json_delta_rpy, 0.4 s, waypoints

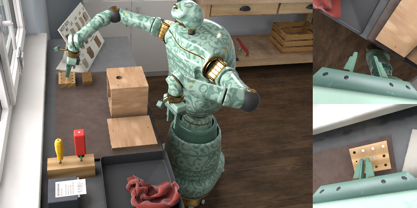R 655 -371 78, 28 -7 -96, -30 -95 -2, 6. L 419 343 186, 0 0 -100, 0 -100 0, 44. Base. Camera 1152 1381 1215, -42 -68 -59, -87 49 6

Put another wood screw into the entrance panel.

{"right": {"position": {"x": -7.1, "y": 9.3, "z": 147.0}, "rotation": {"roll": 0.6, "pitch": -0.1, "yaw": 1.1}, "grip": 0.00}, "left": {"position": {"x": -0.2, "y": 0.1, "z": 0.0}}}
